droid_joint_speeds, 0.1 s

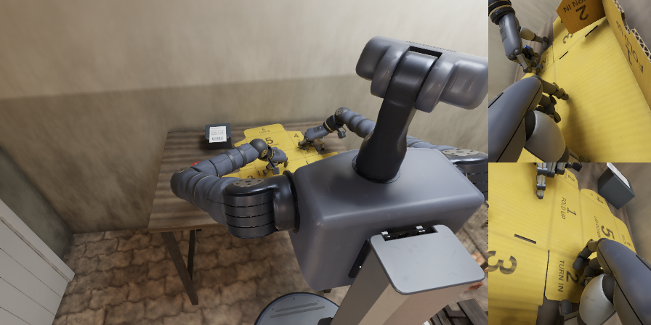R joints 58 15 -50 30 91 -67 -82, 655 -151 -2, 1 6 -100, 22 97 6, 30, tips 15 15 107, 16 77 108, 6 43 74, -10 40 66, -22 39 59. L joints 55 31 -80 90 56 -42 -13, 549 40 15, 22 7 -97, -35 94 -2, 63, tips 12 7 123, 15 -99 126, 6 -44 74, -10 -40 66, -22 -39 60. Torso joints 771. Base. Camera -278 274 873, 72 -9 -69, -15 -99 -4

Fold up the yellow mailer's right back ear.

[0.00, -0.03, 0.00, -0.06, 0.00, 0.01, -0.03, 0.70, 0.000, 0.000, 0.000, 0.000, 0.000, 0.000, 0.000, 0.000, 0.000, 0.000, 0.000, 0.000, 0.000, 0.000, 0.000, 0.00, 0.00, 0.00, 0.00, 0.01, 0.00, -0.01, 0.34, 0.000, 0.000, 0.000, 0.000, 0.000, 0.000, 0.000, 0.000, 0.000, 0.000, 0.000, 0.000, 0.000, 0.000, 0.000, 0.000, 0.000, 0.000, 0.00]
